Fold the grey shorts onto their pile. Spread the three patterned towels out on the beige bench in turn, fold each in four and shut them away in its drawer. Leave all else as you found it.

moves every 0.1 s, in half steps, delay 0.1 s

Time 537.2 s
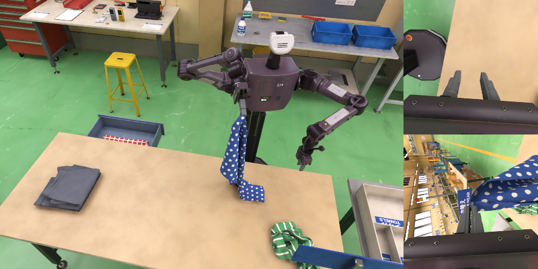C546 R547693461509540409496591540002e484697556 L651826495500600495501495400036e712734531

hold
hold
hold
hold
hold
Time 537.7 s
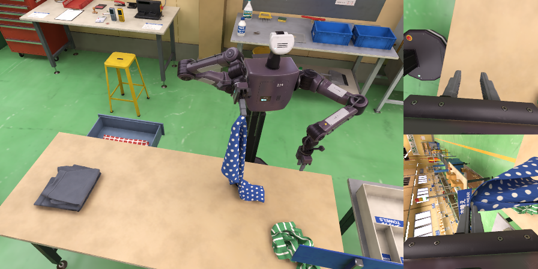C546 R547693461509540409496591540002e484697556 L651826495500600495501495400036e712734531

hold
hold
hold
hold
hold
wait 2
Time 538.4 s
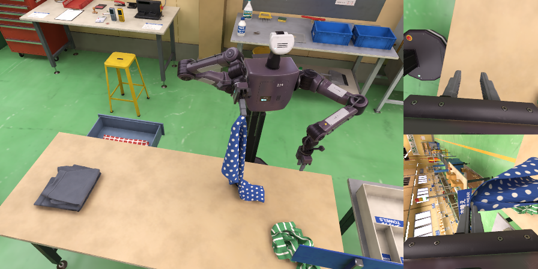C546 R547693461509540409496591540002e484697556 L651826495500600495501495400036e712734531

hold
hold
hold
hold
L463506489e461482464
L426514477500502500497e429488441
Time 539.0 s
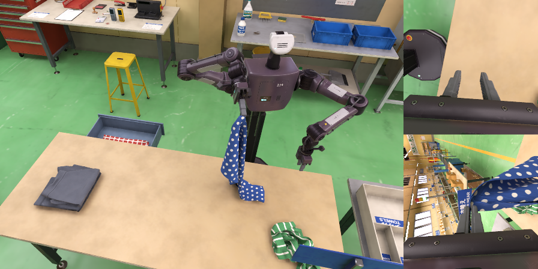C546 R547693461509540409496591540002e484697556 L651826495500600495501495400036e712734531

L414516470e421504443
L414518474
L420518477500502502500
L426518479500504502497
L429518481
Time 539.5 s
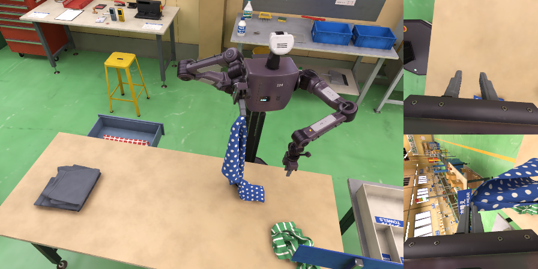C546 R547693461509540409497591540002e484697556 L629831487500600496499496400033e692735517

L431520482502502502500
L433522482502498500500
L437522482502496500500
L439522486502494500500
L443524487502494500500e426514495
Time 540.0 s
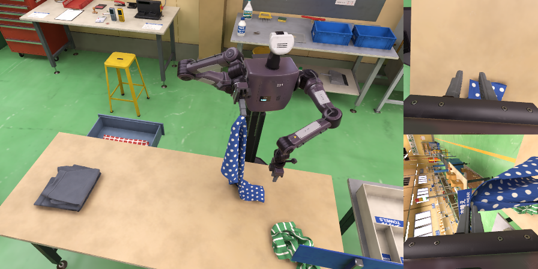C546 R547693461509540409497591540002e484697556 L608838481500600498500498400030e668741511

L445526489502494500500
L451524489500494500500
L470514495
hold
hold
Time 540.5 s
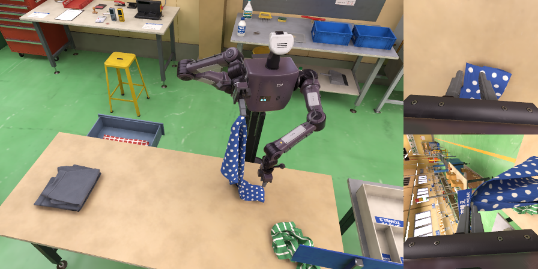C546 R547693461509540409497591540002e484697556 L596843478500600500504500400030e655745512

hold
hold
hold
hold
hold
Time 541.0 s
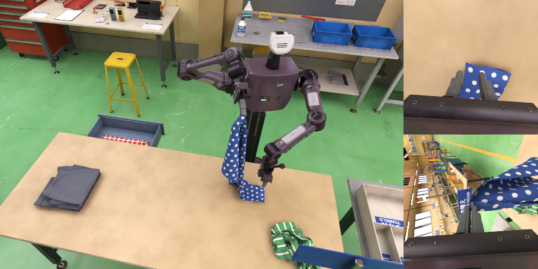C546 R547693461509540409496591540002e484697556 L596843478500600499504499400030e655745512

hold
hold
hold
hold
hold
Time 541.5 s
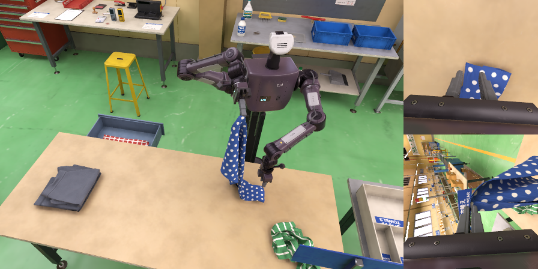C546 R547693461509540409496591540002e484697556 L596843478500600499504499400030e655745512

hold
hold
hold
hold
hold
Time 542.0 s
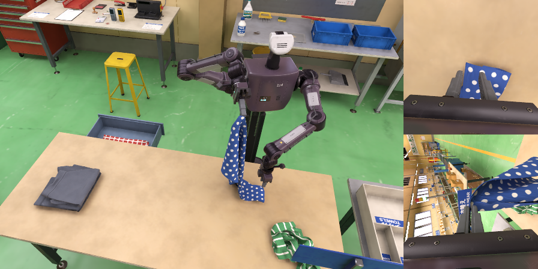C546 R547693461509540409496591540002e484697556 L596843478500600499504499400030e655745512

hold
hold
hold
hold
hold
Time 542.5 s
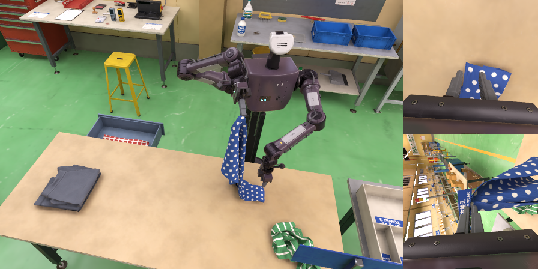C546 R547693461509540409496591540002e484697556 L596843478500600499504499400030e655745512

L500522498502504500500
L499546494502508500497
L497546494500508500500
L498534496498508500500
L502524500498506500497
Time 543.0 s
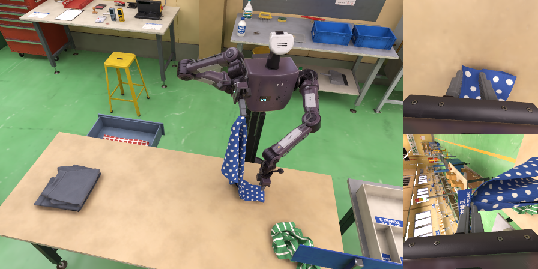C546 R547693461509540409496591540002e484697556 L595852476500600500499500400029e651749513

L502516502
L502508502
L504506502
hold
hold
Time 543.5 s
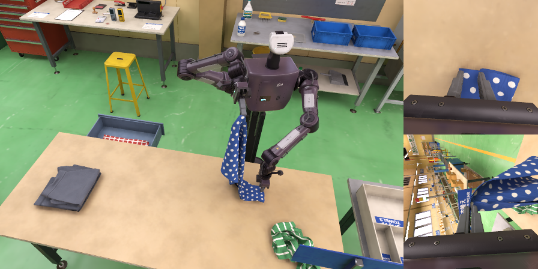C546 R547693462509540409496592540002e484697556 L595855476500600499497499400027e649751514

hold
hold
hold
hold
L504506504502500500497
hold
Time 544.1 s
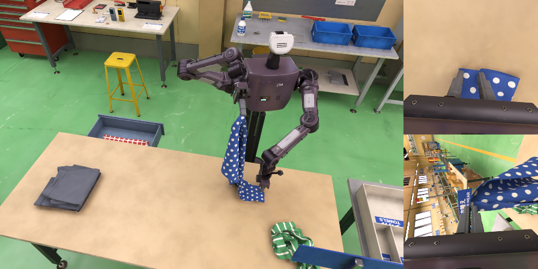C546 R547693461509540409496592540002e484697556 L595855476500600499497499400027e649751514

hold
L504506504502498500508
L504506504502498500497
hold
hold
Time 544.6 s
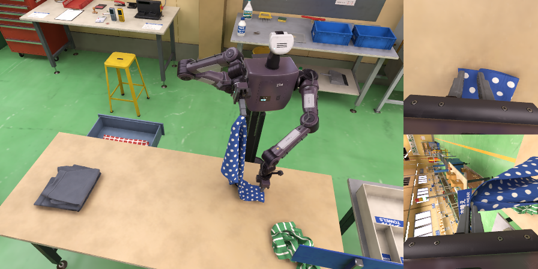C546 R547693461509540409496591540002e484697556 L595855476500600500498500400024e649751514

hold
L503508506502500500497
hold
L503506506502500500497
hold
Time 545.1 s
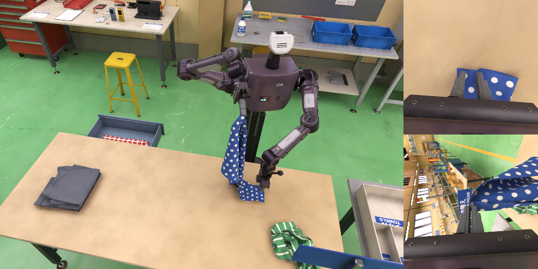C546 R547693461509540409496592540002e484697556 L595855476500600499498499400017e649751514

L503508506502500498497
hold
L503506508502500500497
hold
L503508506502500500497
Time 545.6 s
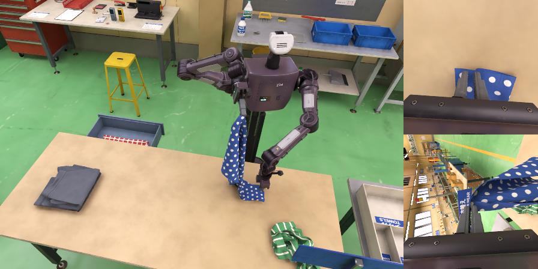C546 R547693461509540409496592540002e484697556 L595854476500600499497499400011e649751514

hold
L503506508502500500497
hold
hold
hold
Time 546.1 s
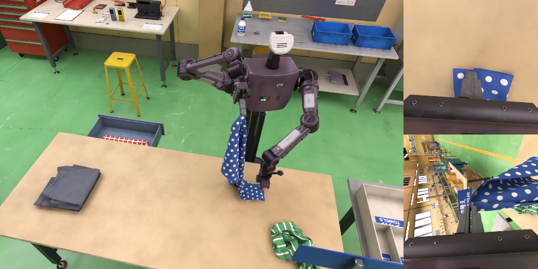C546 R547693461509540409496591540002e484697556 L595854476500600500497500400000e649751514

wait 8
L503498506498500500500
L503490506496500500506
L504484504494500501500
L501482506492500501510
L501488506494500501500
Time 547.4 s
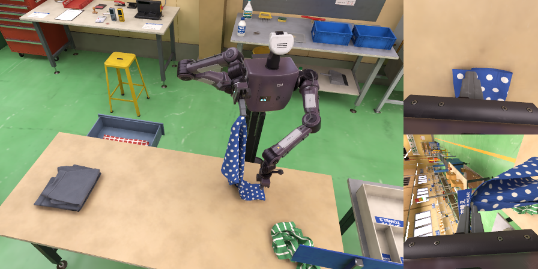C546 R547693461509540409496591540002e484697556 L595853476499600497497497400000e652750513

L501492506496500502515
L502494504496500502500
L501494506496500502507
L501494508496500502500
L501496508496500502507
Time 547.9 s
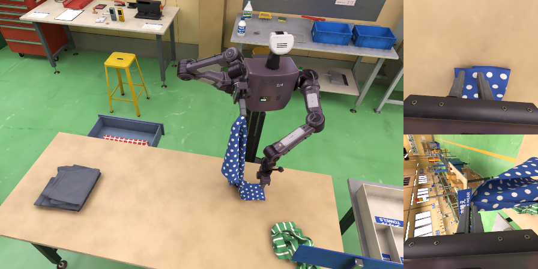C546 R547693461509540409496591540002e484697556 L595851477498600492497492400024e656748512

L501498508496500500500
L501498508496500500500
hold
hold
hold
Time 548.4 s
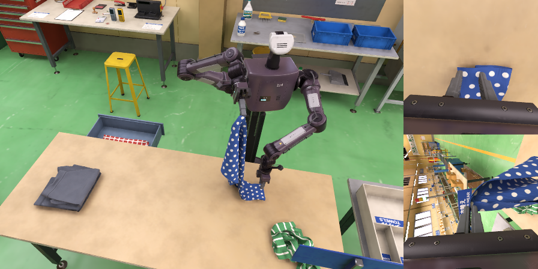C546 R547693461509540409496591540002e484697556 L595850478498599489497489401031e658748512

hold
L499508508
L497518512
L499520508
L502514502498500500500
L502510502
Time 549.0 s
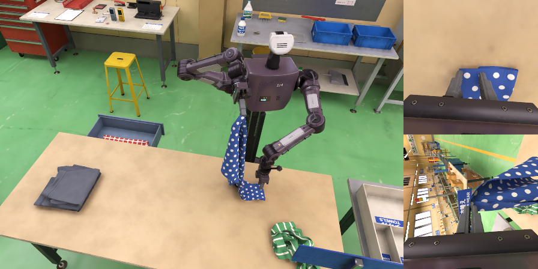C546 R547693461509540409496591540002e484697556 L594854480498599488497488401031e657750513

L502506502500500502497
L502506502500500502490
L502506502500500500490
L502506502500500500490
L502506502500500500504
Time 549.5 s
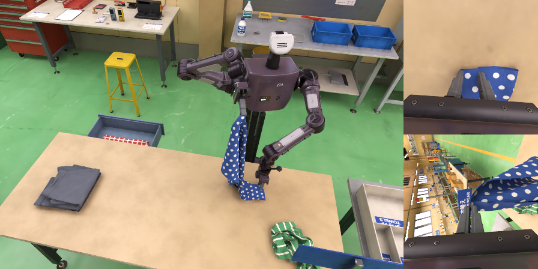C546 R547693461509540409496591540002e484697556 L594854480498599488497488401021e656751513

L504506502498500500510
hold
hold
hold
hold
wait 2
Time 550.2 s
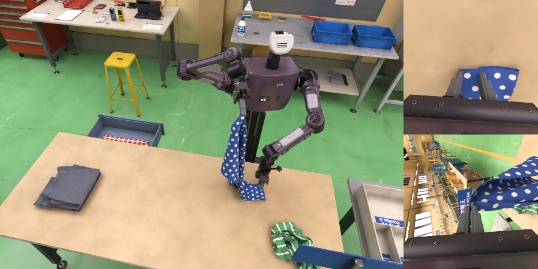C546 R547693461509540409496591540002e484697556 L594854479498599488497488401030e656751513

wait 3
L504506504500500500497
hold
hold
L504506504500500502508
hold
R504498502 L504506502500500500497
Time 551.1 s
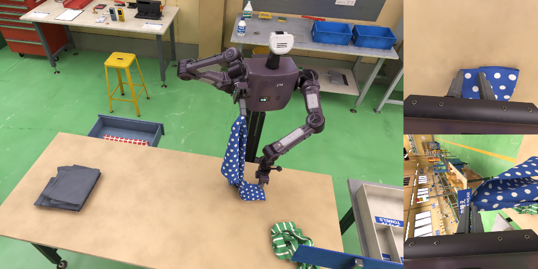C546 R547693461509540409496592540002e484697556 L594854479497599488498488401027e657751513

hold
hold
L504506504500500500508
L504506504500500500497
hold
hold
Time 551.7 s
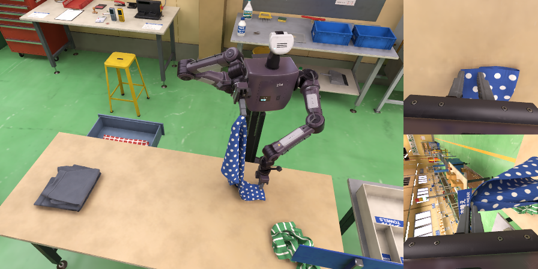C546 R547693461509540409496591540002e484697556 L594854480498599488498488401024e656751513

hold
L504506502498500500497
hold
L504506502500500502497
Le498500500
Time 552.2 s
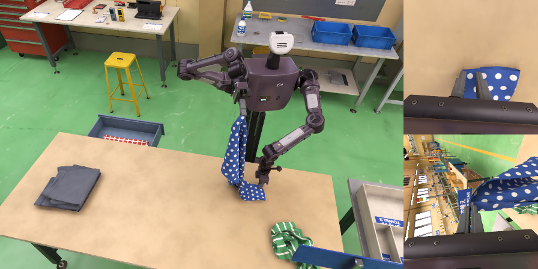C546 R547693461509540409496592540002e484697556 L594854480498599488497488401018e656751513

L504506502500500500497
hold
L502504500498500500497
hold
L502504502500500500497
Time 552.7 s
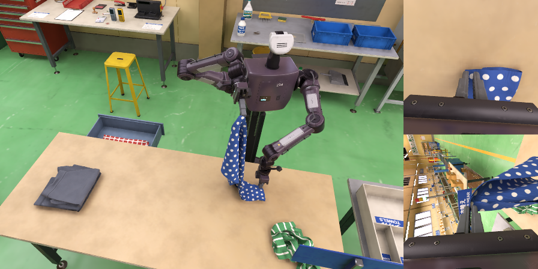C546 R547693461509540409496591540002e484697556 L594855480498599488497488401008e656750513

hold
hold
hold
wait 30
L503504506504500500500
L505504512506500501500
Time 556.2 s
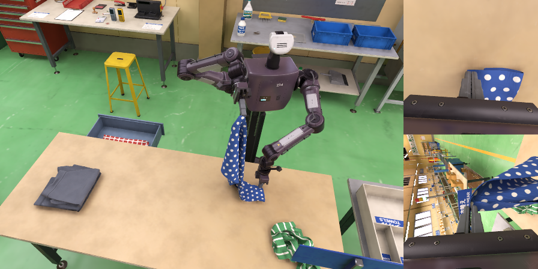C546 R547693461509540409496591540002e484697556 L594855480498599489497489401000e656750513

L505504516506500499500
L506504521
L506504525504500500500
L507504529504500500500
L507504531504500500500
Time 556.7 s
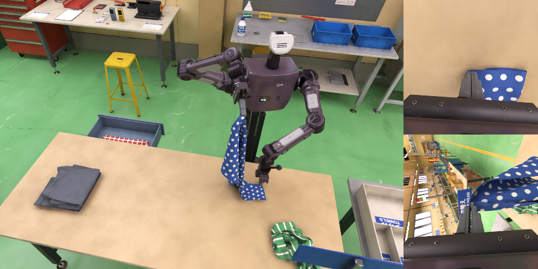C546 R547693461509540409496591540002e484697556 L595855485499600493497493400000e657751513

L507504535504500498500
L508504539504500498500
L508504539504500500500
L508504527504500500500
hold
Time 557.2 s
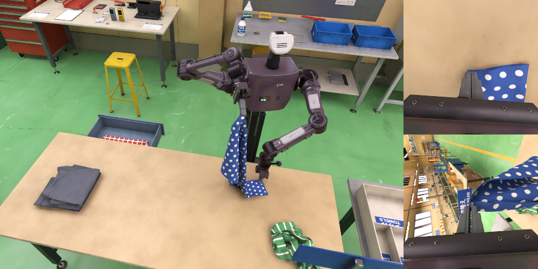C546 R547693461509540409496592540002e484697556 L596855492499600496497496400000e660751513

hold
hold
hold
hold
hold
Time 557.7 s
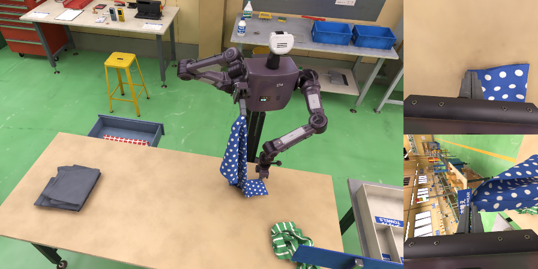C546 R547693461509540409496591540002e484697556 L596855493499600496497496400000e660752513

hold
hold
hold
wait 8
R516478503498500500500e512480501 L504488502498502500508
R528456503496500500500 L506474503496504500512
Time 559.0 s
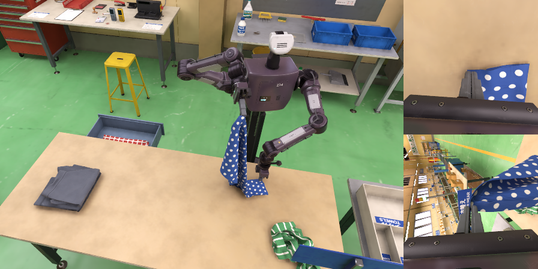C546 R548692461509540409497592540002e485695556 L596854493499600496497496400000e661751513

R534450503496500502500 L510466501496504502500e513474493
R534454505496500502500 L514468501494506501509
R530458503494502499500 L516470501488514499500
R526464502494504499500 L520474502482522498504
R524468502496504500500 L528476503480524496500
